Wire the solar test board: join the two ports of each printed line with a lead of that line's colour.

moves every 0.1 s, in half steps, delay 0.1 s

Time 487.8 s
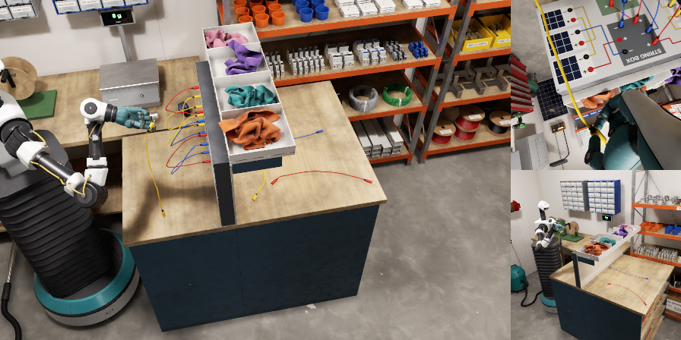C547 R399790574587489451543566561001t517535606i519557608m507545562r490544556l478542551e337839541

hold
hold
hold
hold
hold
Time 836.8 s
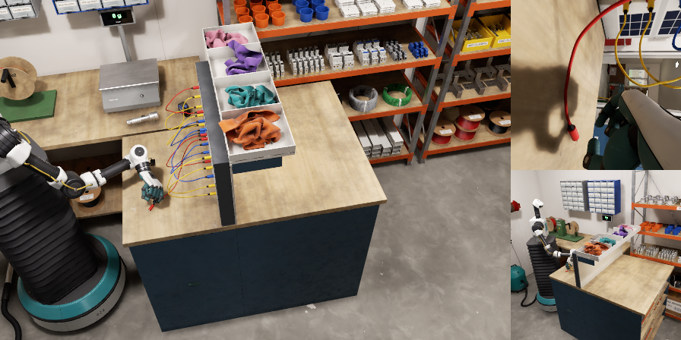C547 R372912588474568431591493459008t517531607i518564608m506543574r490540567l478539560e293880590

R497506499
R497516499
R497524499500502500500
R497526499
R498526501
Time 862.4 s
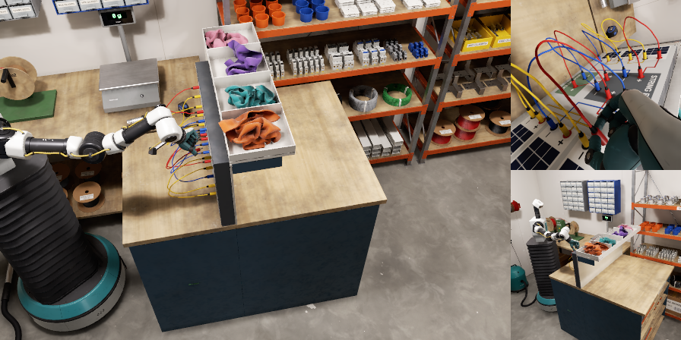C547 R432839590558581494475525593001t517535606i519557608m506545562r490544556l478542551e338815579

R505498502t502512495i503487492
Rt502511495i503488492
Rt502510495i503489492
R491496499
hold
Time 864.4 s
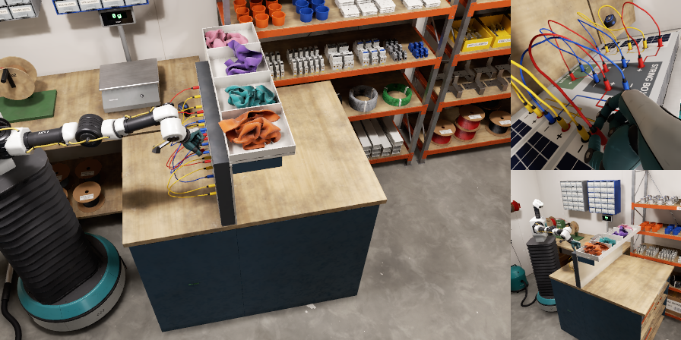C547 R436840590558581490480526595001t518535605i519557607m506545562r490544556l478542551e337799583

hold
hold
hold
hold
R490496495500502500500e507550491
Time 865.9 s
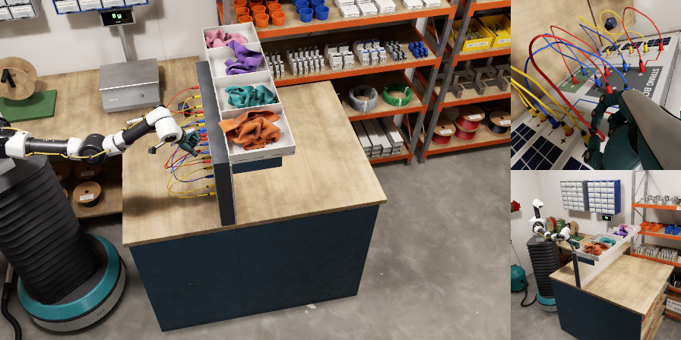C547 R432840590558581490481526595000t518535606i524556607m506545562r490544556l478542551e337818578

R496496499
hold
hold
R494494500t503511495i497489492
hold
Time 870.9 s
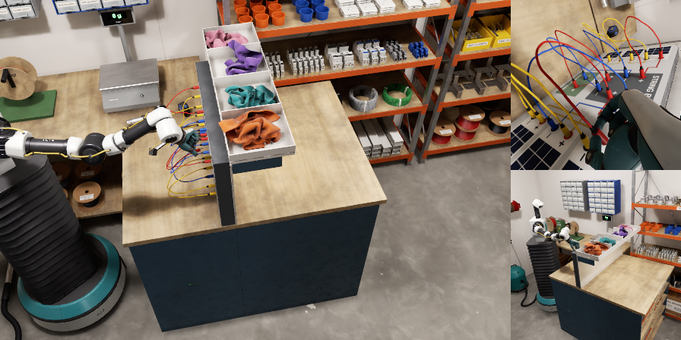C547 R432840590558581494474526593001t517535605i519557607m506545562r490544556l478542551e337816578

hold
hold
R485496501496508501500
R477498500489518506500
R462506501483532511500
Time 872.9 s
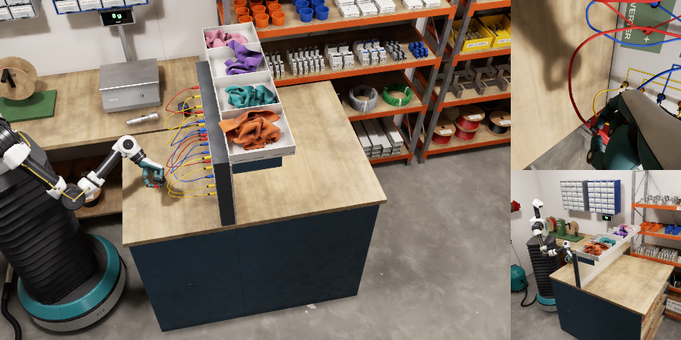C547 R381892587511563423585533540000t516537605i519557607m506545562r490544556l478542551e297878570

R494608466515520458500
R503596461516516462500
R505570462515512471500
R505542473511506479500
R503518486507502489500t505519489i504480485
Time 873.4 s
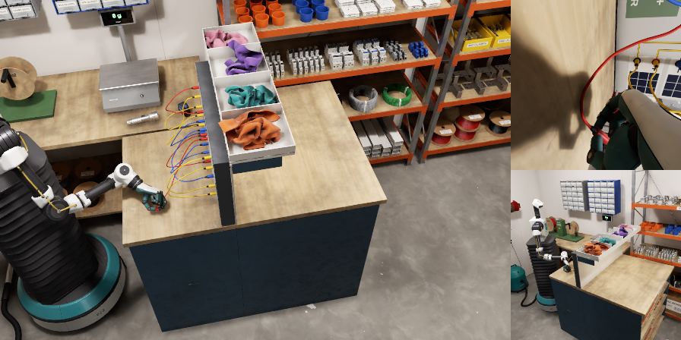C547 R380918578520567428597499525000t516537605i519557607m506545562r490544556l478542551e282883561

Rt505515493i504484489m500501499r499500498l500501499
Rt504510496i502487492
R498496501t503509497i502489493r500500499
Rt503510496
hold
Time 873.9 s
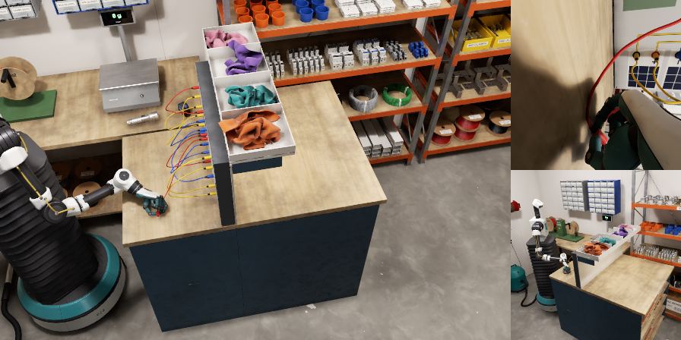C547 R381921576522568430597494524001t517535606i520557608m506546561r490544554l478543550e281883559

Rt501505498i502494497
Rt499500500i501500500
Rt499498500i501502500
Rt499496500i500504500
Rt499491500i499510499m500499503r500499502l500498502
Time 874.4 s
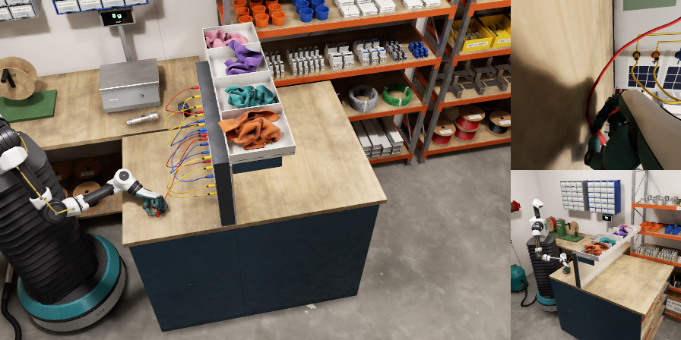C547 R381921576522568430597494524003t517534607i520558608m506546561r490544555l478543550e281883559

Rt500491501i498510500m500498507r500499504l500499503
Rt500496500i498506500m500500507r500497507l501498504
Rm500500506r500499504l501498506
Rm500500506r500498506l501499503
Rr500499505
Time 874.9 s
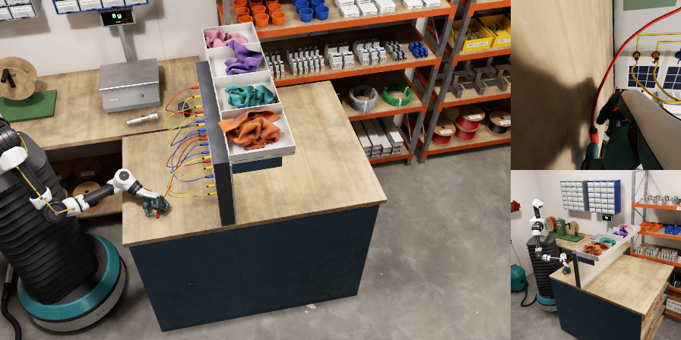C547 R381921576522568430597494524016t517525607i518568608m506545569r490541561l478540554e281883559

R500492500m500499504l500500502
R500486500
R498476501
R499466503l500500502
R499460503
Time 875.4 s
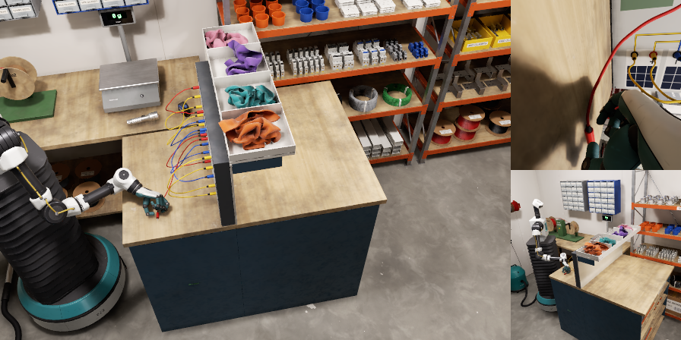C547 R381919576522568430597494524015t517526606i518568608m506544574r490540566l478540558e282883558

R498460501
R498468501l501499501
hold
hold
hold
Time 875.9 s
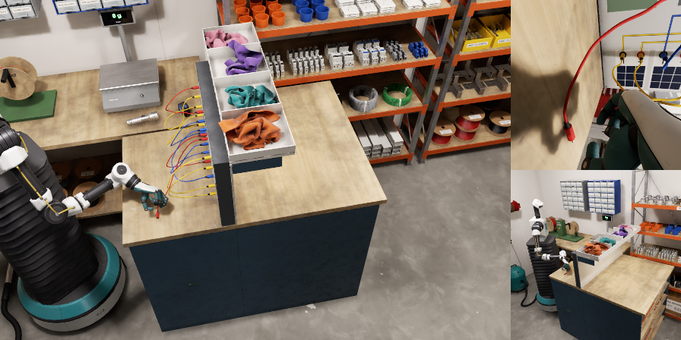C547 R381911576522568430597494524015t517526606i518568608m506544574r490540566l479539560e283881556

R498496501
R498496501499502498500t501505500i500495500
R496498501499508498500t501507498i501494498m500500499r500500499l500500499
R494500502500514500500t500504500i500496500m499500500r500500501
R494500502500516500500t500507497i501493497m500500499r500500499
R496502501500516500500t500499501i500500501m500500501r500500501
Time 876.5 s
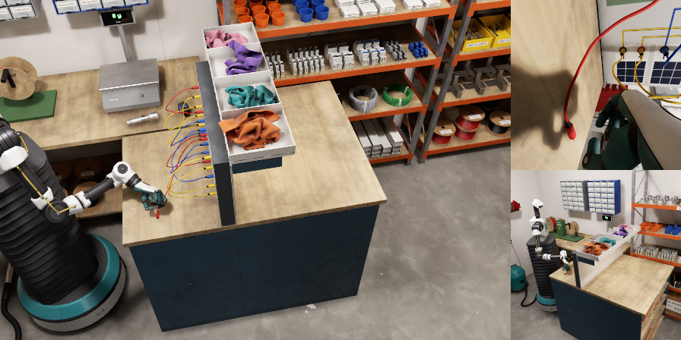C547 R380911576518568429598493518007t517531606i518563607m506543574r490540566l479539559e284882558

Rt501503498i501494498m500500499r500500499
Rt500497502i499503502m500500501r500500501l500500501
hold
hold
hold
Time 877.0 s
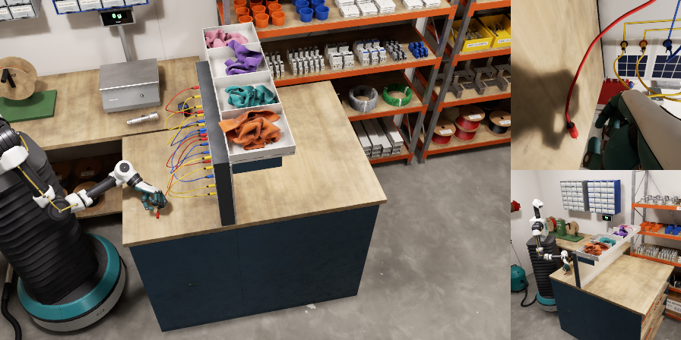C547 R380912576514568428599493512006t518532606i518562607m506543574r490540566l479539560e284883561

Rt500499500
R501498504
hold
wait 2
R501506502
R501516502
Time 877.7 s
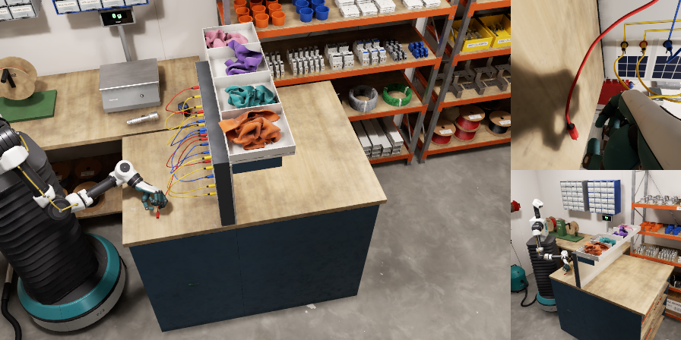C547 R380912576514568428599493512008t518531606i518563608m506543574r490540566l479539560e285883562

R498522501
R498524501
R498528501
R499528503
R499520503
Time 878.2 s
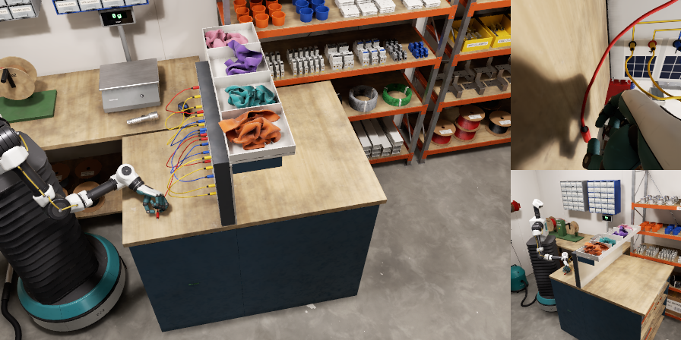C547 R380919576514568428599493512008t518531606i518563608m506543574r490540566l479539560e284883564

R498512501
R498504501
hold
hold
Rt501504501i501495500
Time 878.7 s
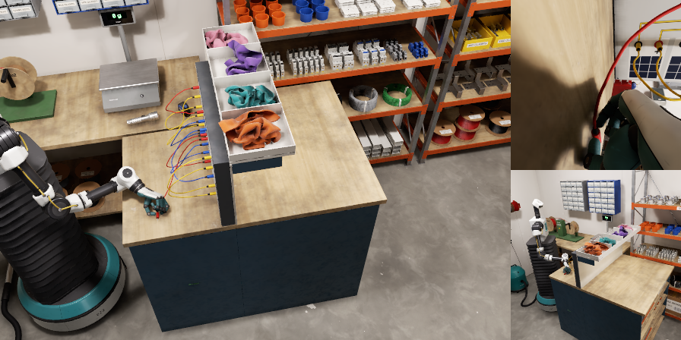C547 R380922577514568428599493512007t517531606i518563608m506543574r490540566l479539560e283884565

hold
Ri501495500
Rt501503500i500495500
Rt502502498i501495497m500500499r500500499l500500499
Rt503513492i503486491m500500497r500500497l500500498
Rt504522485i505479484l501500497
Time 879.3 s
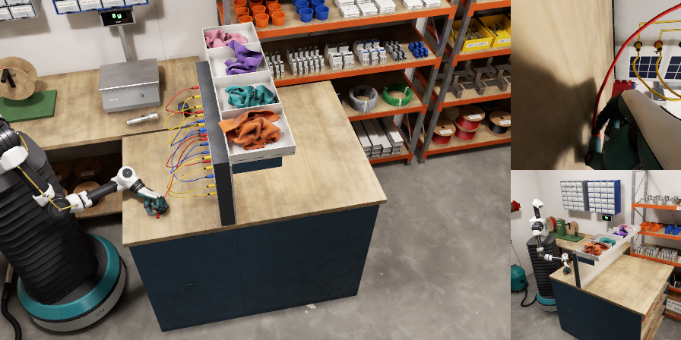C547 R380922577514568428599493512002t516534606i518558608m506543574r490540566l479539560e283884565

Rt504524484i505478483m500500497r500500497
R498498501t505526483i506476482m500500497r500500497l501501497
R496488501m500500497r500500497
R492474501499500503500m500500497r500500497l501500498
R480442497495494510500t503524483i505477482m500500497r500500497l500500498
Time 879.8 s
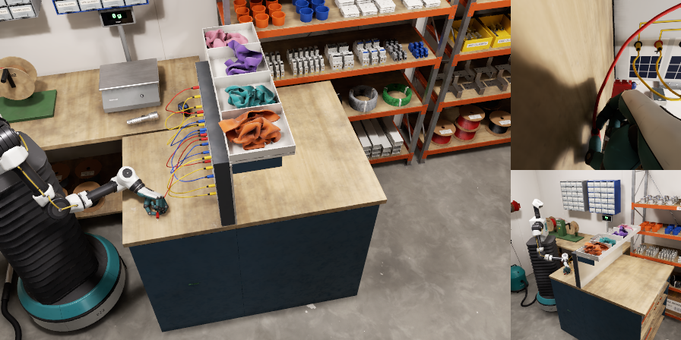C547 R380921577514568428599493512001t517535606i518558608m506543569r490540561l479540556e283884564

R468412495494486524500t502521486i504481486m500500497l500500498
R471392496493478534500t501517489i503485490m500500497r500501497l500500498
R483378500494470541500m500500497l500501498
R502378506495464540500t501519488i503482488
R519380512498462537500t502521486i504480486m500501498r499501499l500501499
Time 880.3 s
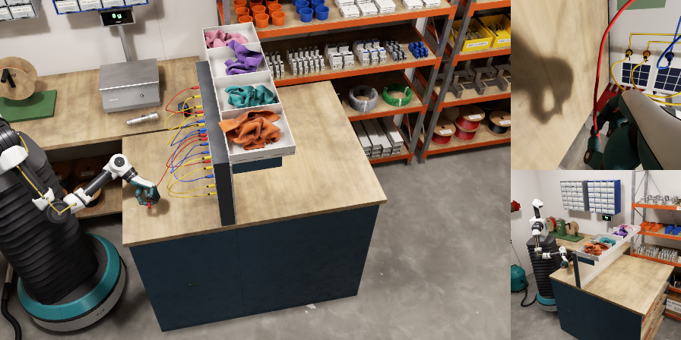C547 R374899575510567426595515527001t518534607i519557608m506544565r491540557l479540552e289878553

R533384514499462532500t502524483i504478483l500501499
R542384515501460527500t503526481i505476481m500501499r499501499
R549388516504458522500r500502499l500501499
R556390518505454519500
R563394522507450514500
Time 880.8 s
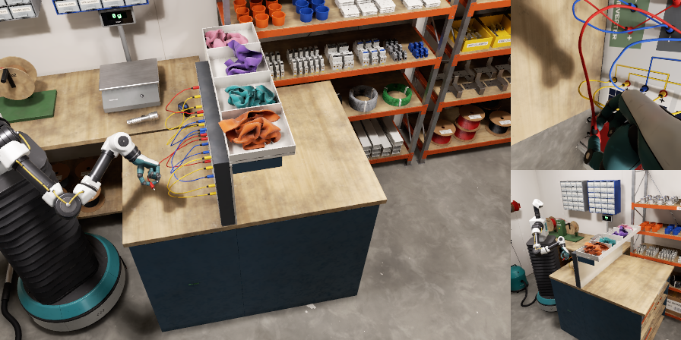C547 R384870578518570431572539558002t518534607i519557608m506545562r490542556l478541551e311854541

R568404522508450510500
R571414521508450505500
R575422524509450501500
R576432521509448495500
R575444519510448492500
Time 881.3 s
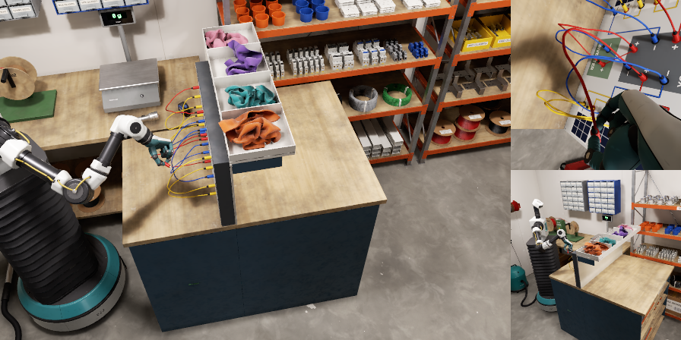C547 R401849583537576446540540583002t518535607i519557608m506545562r490543556l478542551e324841549

R576456517510448488500
R574468516511450483500
R573480514510452479500
R567490510509458478500
R554496508508466480500
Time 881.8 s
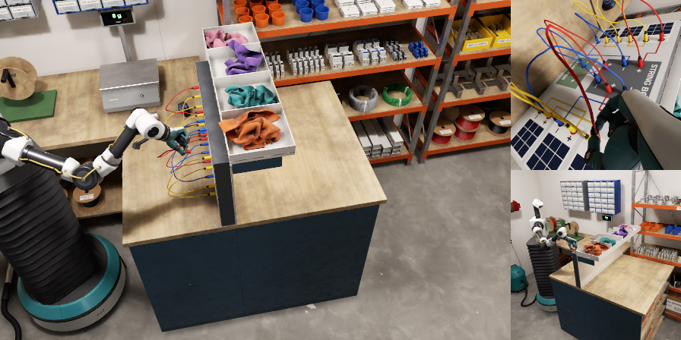C547 R424837590564574480498529596002t518535607i519557608m506545562r490543556l478542551e331834562

R534498505505478485500
R513496502501490491500t502524482i505477482
Rt501520486i504481486m500501499r499501499
Rt500516489i503484489m500501498r499501498l500501499
Rt500512492i503488492
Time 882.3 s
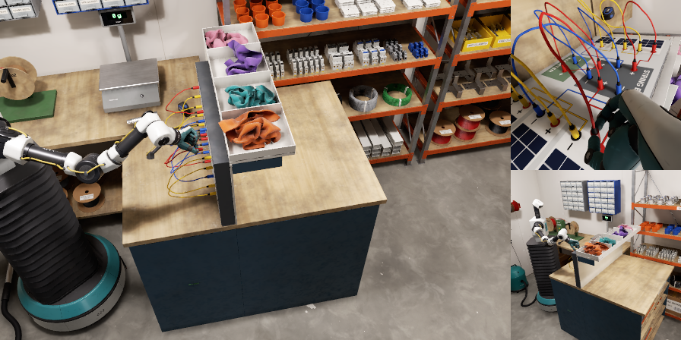C547 R434837591574567495484526595002t518535607i519557608m506545562r490543556l478542551e333830566

Rm500500501r500501500
Rr500500501l500499501
hold
R493496498
hold
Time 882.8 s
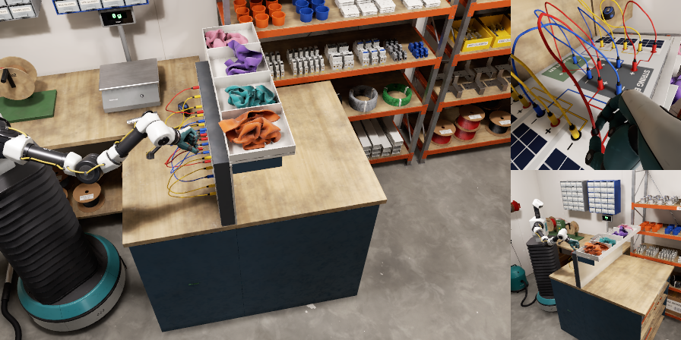C547 R434837591574567494484526595002t516534606i518558608m506546562r490544555l477542550e333830566

hold
hold
R502496499500498500500
R506496500
R509496501
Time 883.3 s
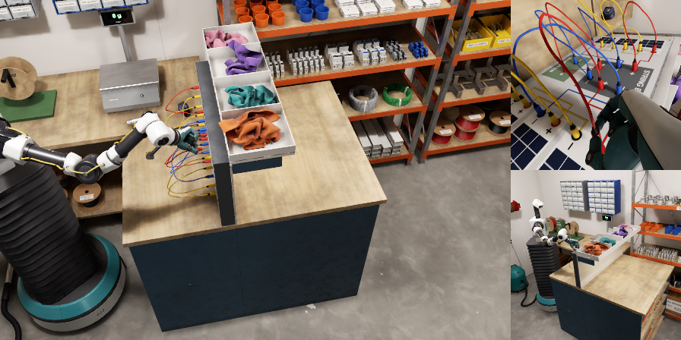C547 R434837591574567495483526595002t516535606i518558609m506546562r490543555l477542551e333830566

R507496502
R504494501
R503494501500500500500
R503496501
R505496502
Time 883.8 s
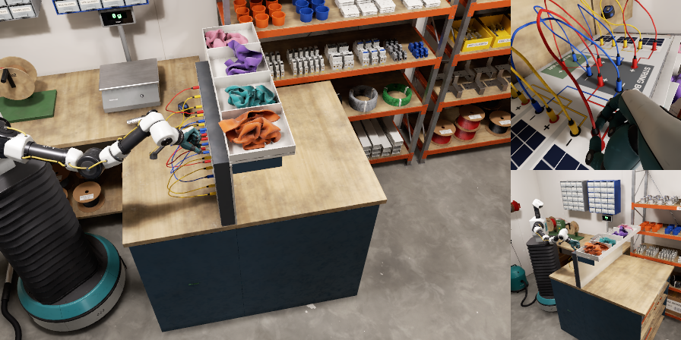C547 R437837591574567495483526595002t516535606i518558609m506546562r490543555l477542551e335827570

hold
R498496501
R496496499
hold
hold
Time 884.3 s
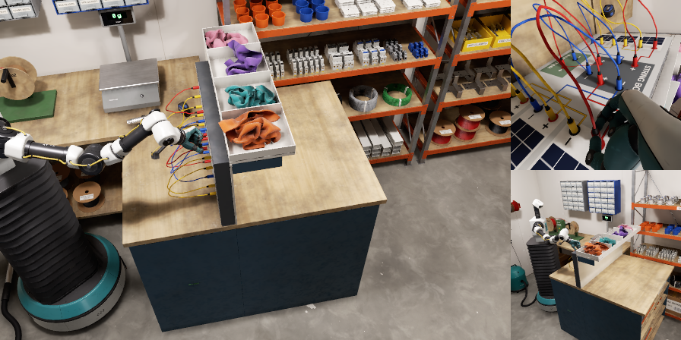C547 R438837592574567495483526595002t516535606i518558608m506546562r490543555l477542551e336825572

hold
R496496501501500497500
R499498503501502496500
R501498502501502496500
R501496502t502512494l501500500
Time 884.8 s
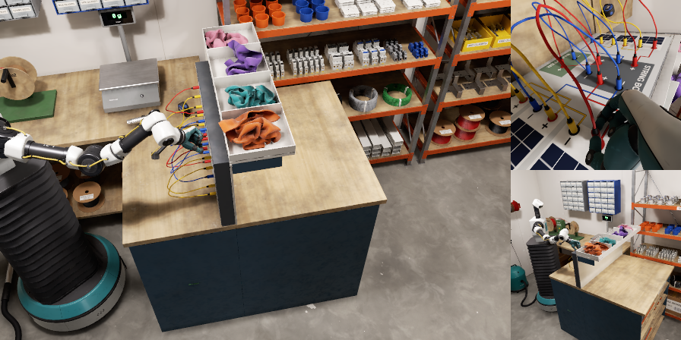C547 R438837592575566495483526595002t516535606i518558608m506546562r490543555l477542551e335826572

R503496501t502514493i503485490
R503496503t503517491i504482488
Rt503520488i504480486
Rt503522486i505479484
R498496501t503524484i505477482
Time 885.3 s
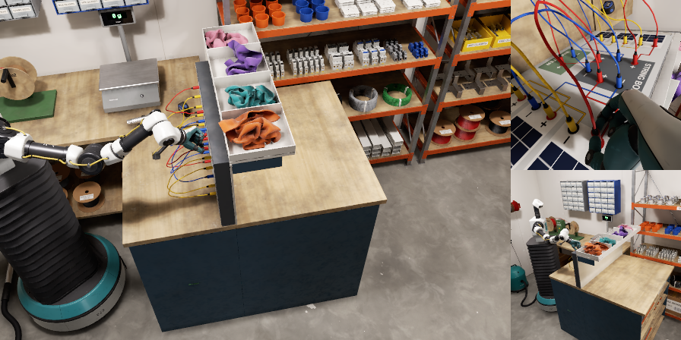C547 R439837592576565495484526595002t517534606i518558608m506546562r490543555l478542551e336825573

Rt504525483i506476481
hold
Rt503520488i504481486
R496496501t501507496i502493496
R496496499501500497500t500499500i500501500
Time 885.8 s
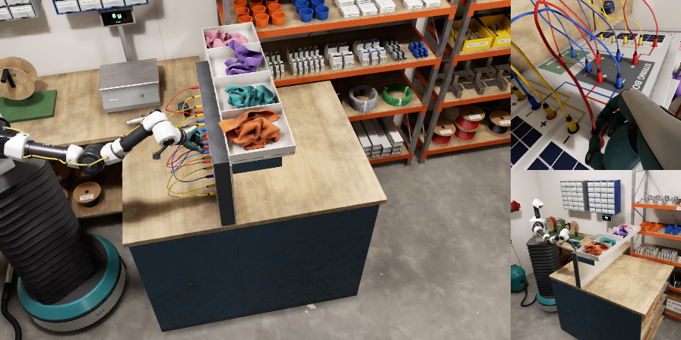C547 R440837592576565495484526595002t517534606i518558608m506546562r490543555l478542551e336825573

R492498496503496484500t500496501i500503500
R488498496504492469500t500494501i499505500
R483498495506488459500t500493502i499507500m500499505r500498504l501498504
R482498498508486457500t500498500i499505500m500499506l500499503
R482500498509486454500i499502500m500500506r500498507l501498506
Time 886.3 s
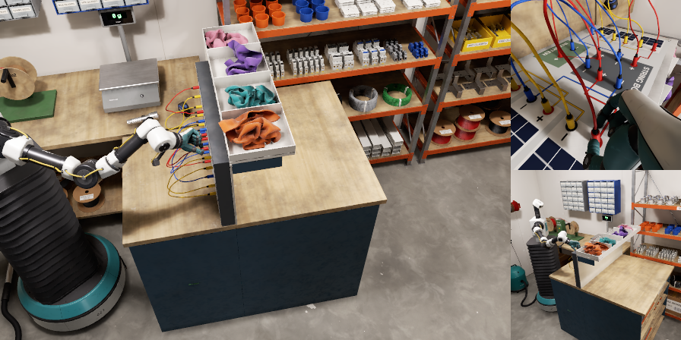C547 R439837592586550500484526595010t517529607i518563608m506545563r490543556l478541551e330834558

R483500500508486452500m500500506r500499504
R485498501506488464500t501501499m500499505r500500504l500500503
Rm500499504r500500502l500500502
R497498503502498495500r500500502
R499498503r500500502
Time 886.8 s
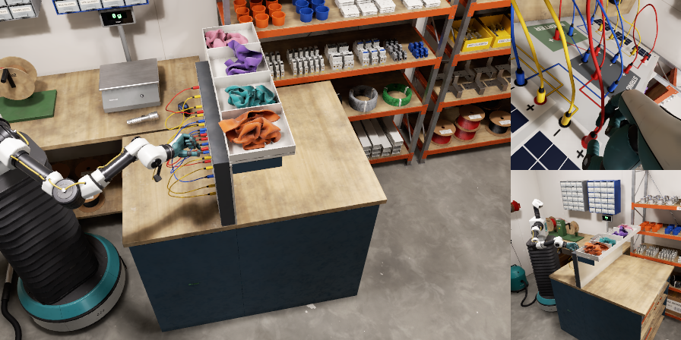C547 R436836592597520512483526595010t517529606i517565608m506544573r490541564l478540557e321830535

Rm500500501l501500501
Rr500499501l501500501
R498498501t500505500i501494500
R499500503
R499500504i501494499
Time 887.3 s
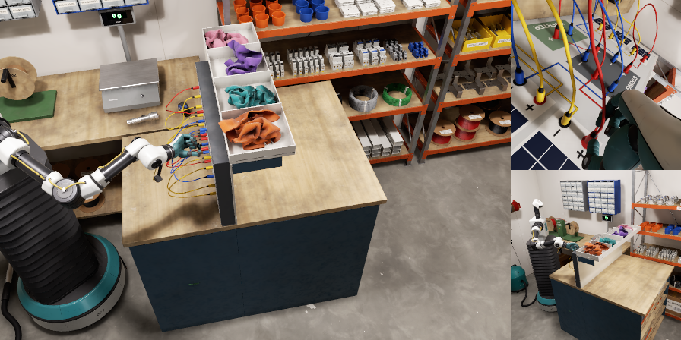C547 R437836592597520512483525595009t518530606i518564608m506543574r490540566l479539559e321830535

R499498503i501494499
hold
Rt499497500i500495500
Rt499496500i500496500
Rt500500499i500499500
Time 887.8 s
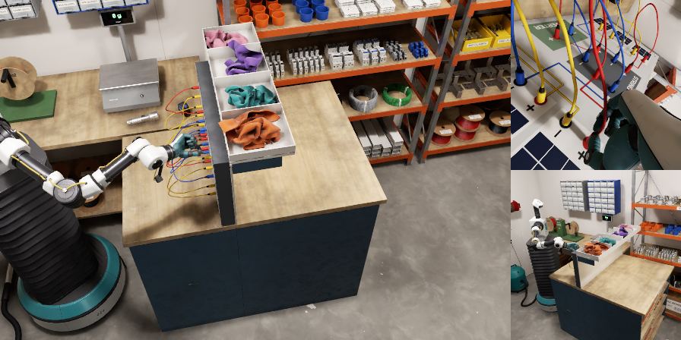C547 R437837592597520512483526595000t518535606i519555608m506544574r490540566l479539559e321831536

Rt501507498i501496497m500500498r500500498l500500499
R498494501t502512495i502492494m500500497r500500497l500500497
R503492501t501512495i502490493m500500497l501500497
R509494501t501512494i502488493m500500497r500500497
R516498503t501512494m500500497r500500497l501501498
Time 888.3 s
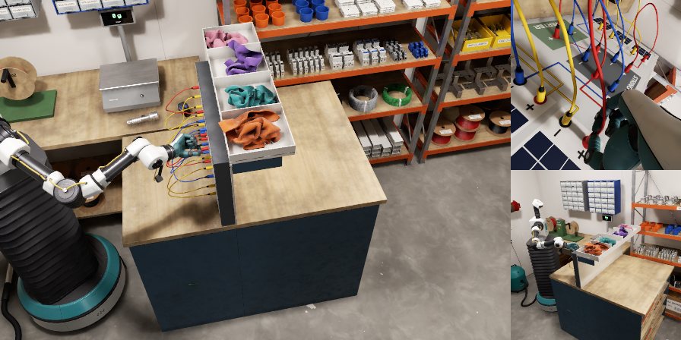C547 R437836592597520512483525595000t518535605i521554608m507544571r490540563l479539557e321832537

R520500503m500500497l500500498
R527502503m500500497r500500497l500500498
R529502502m500500497l500500498
R532502501m500500497r500501497l500501498
R539504501
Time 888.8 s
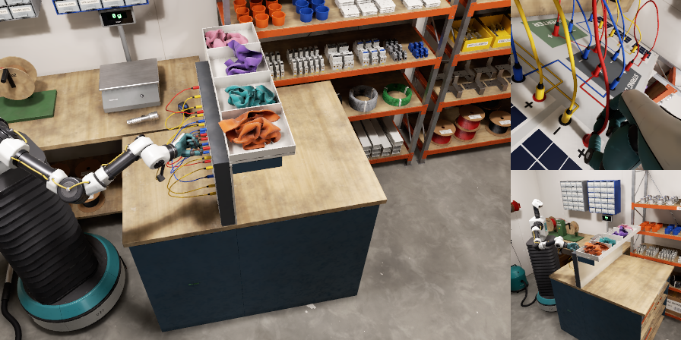C547 R439836592597520512483525595000t518535605i519555607m507544567r490540559l479540554e323835543

R539504503m500500497r500501498l500501498
hold
R537506503
Rt500511497i502486496m500501499r500501499l500501499
hold
